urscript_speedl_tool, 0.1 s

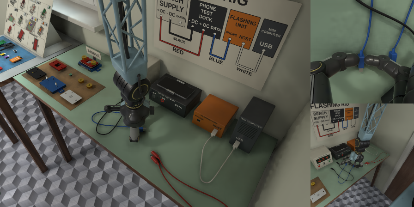R -51 665 549, 1 98 21, 6 -21 98, 8, tips 0 -17 157, 30 113 167, 0 13 159, -30 115 164. Camera 676, 2 69 72, 100 -3 0

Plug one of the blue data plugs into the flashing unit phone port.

speedl(in_tool([0.002, -0.009, -0.004, 0.00, 0.00, 0.00]), a=5)
rq_move(255)
set_thumb([0.000, -0.027, 0.003])
set_index([0.000, 0.033, -0.030])
set_middle([0.000, 0.030, 0.003])
set_ring([0.000, 0.037, -0.034])
